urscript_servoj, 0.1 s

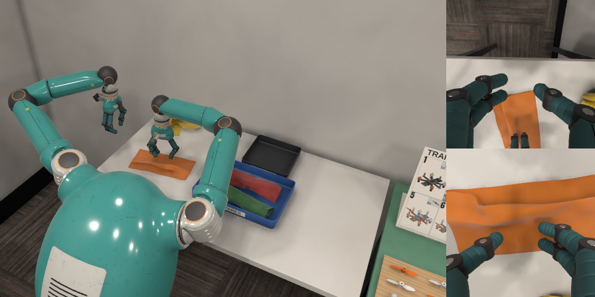R joints 140 25 -89 81 110 -82 -14, 468 118 55, 0 1 -100, -11 99 1, 43, tips 0 -31 145, 12 30 146, -12 29 146. L joints 130 99 -80 115 -72 95 44, 459 325 126, 5 0 -100, 100 -4 5, 32, tips 0 25 145, 12 -24 147, -12 -24 147. Torso joints 317. Base. Camera -632 -590 1163, 71 29 -64, 42 -91 5
servoj([2.4366, 0.4412, -1.5456, 1.4100, 1.9173, -1.4276, -0.2360]) # right
rq_move(168) # right
set_thumb([0.000, -0.031, 0.145]) # right
set_index([0.012, 0.030, 0.146]) # right
set_middle([-0.012, 0.029, 0.146]) # right
servoj([2.2666, 1.7245, -1.3887, 2.0050, -1.2531, 1.6494, 0.7619]) # left
rq_move(191) # left
set_thumb([0.000, 0.025, 0.145]) # left
set_index([0.012, -0.024, 0.147]) # left
set_middle([-0.012, -0.024, 0.147]) # left
set_torso([0.317])
set_base([0.000, 0.000, 0.0000])

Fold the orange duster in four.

servoj([2.4199, 0.4340, -1.5507, 1.4064, 1.9021, -1.4163, -0.2484]) # right
rq_move(167) # right
set_middle([-0.012, 0.030, 0.146]) # right
rq_move(190) # left
set_index([0.012, -0.024, 0.146]) # left
